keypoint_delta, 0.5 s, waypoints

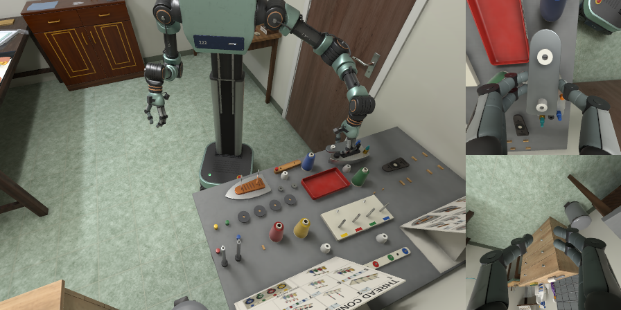R -374 753 851, -16 91 -38, 88 -5 -48, 32, tips 0 -25 145, 12 24 147, -12 24 147. L 500 807 743, 0 100 0, -24 0 97, 42, tips 0 30 145, 12 -29 146, -12 -30 147. Base. Camera 942, 0 76 65, 100 0 0

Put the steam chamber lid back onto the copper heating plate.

R499500500496501502504501497t500500500i500500500m500500500 L323488406501501486500501516t500469487i500525492m500528491 B500500500
